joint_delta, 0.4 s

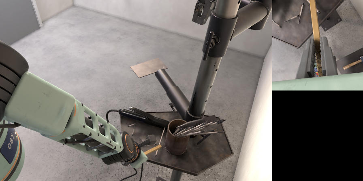R joints 45 63 26 104 61 7 65, 599 -148 92, 43 28 -86, 37 -92 -12, 10. Torso joints 383. Camera 458 -538 818, 20 69 -70, 96 -27 1

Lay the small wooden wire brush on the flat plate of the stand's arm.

R452504599538496426468490
